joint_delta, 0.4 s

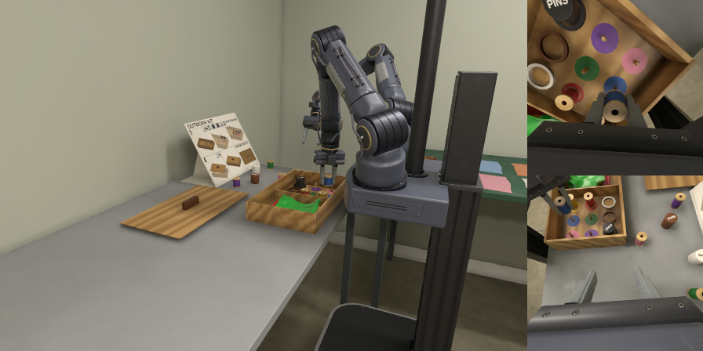R joints 54 35 31 94 -4 62 -115, 426 -322 170, 0 59 -81, 100 0 0, 60. L joints -45 58 5 114 -38 29 24, 276 -79 73, 0 1 -100, -87 -49 0, 32. Torso joints 580. Base. Camera -59 1230 510, 40 -86 -30, -91 -42 1

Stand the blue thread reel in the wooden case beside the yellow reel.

L492512489502493480510494 B500500500
